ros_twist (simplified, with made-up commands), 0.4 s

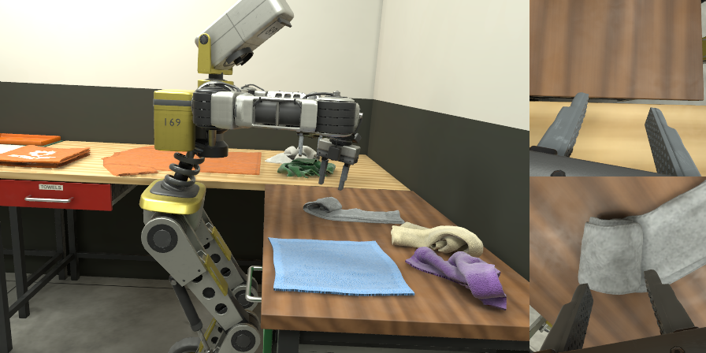R 386 -57 894, -12 7 -99, 86 -49 -13, 50. L 368 291 919, -10 -46 -88, -98 22 0, 55. Base. Camera 135 -1266 1184, 5 97 -22, 100 -4 5

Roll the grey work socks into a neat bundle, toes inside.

right_twist: {linear: {x: -0.014, y: 0.020, z: -0.015}, angular: {x: -0.14, y: -0.16, z: -0.26}}
right_gripper: {position: 0.053}
left_twist: {linear: {x: 0.000, y: 0.000, z: 0.000}, angular: {x: 0.00, y: 0.00, z: 0.00}}
left_gripper: {position: 0.055}
cmd_vel: {linear: {x: 0.000, y: 0.000}, angular: {z: 0.000}}
